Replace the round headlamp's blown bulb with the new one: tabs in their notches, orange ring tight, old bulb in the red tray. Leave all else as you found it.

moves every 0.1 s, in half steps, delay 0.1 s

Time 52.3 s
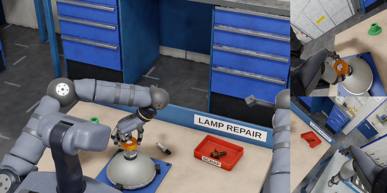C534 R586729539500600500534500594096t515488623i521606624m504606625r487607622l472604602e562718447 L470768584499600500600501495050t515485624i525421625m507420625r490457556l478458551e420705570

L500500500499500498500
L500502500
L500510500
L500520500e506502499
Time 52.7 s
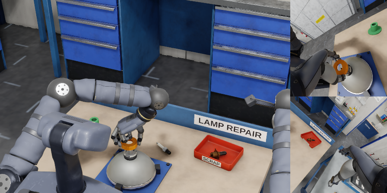C534 R586729539500600500534500594096t515488623i521606624m504606625r487607622l472604602e562718447 L470769584500600500600500495050t515485624i525421625m507420625r490457556l478458551e420705570

L503530501e509502495
L502534499e510504497
L500530500e506504499
L498524501e504504500
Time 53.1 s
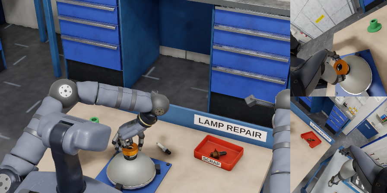C534 R586729539500600500534500594096t515488623i521606624m504606625r487607622l472604602e562718447 L471775584500600500600500495050t515485624i525421625m507420625r490457556l478458551e422706570

L498518501e504504500
L500514500e504502498
L500508500
hold
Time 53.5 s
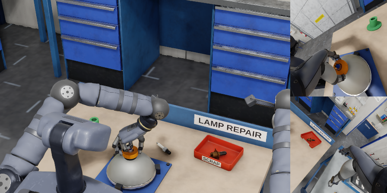C534 R586729539500600500534500594096t515488623i521606624m504606625r487607622l472604602e562718447 L471779585500600500600500495050t515485624i525420625m507420625r490457556l478458551e423706570

hold
hold
L499504498500526500500e488510515
L499504498500554500500e474524532
L499504498498580501500e459538546
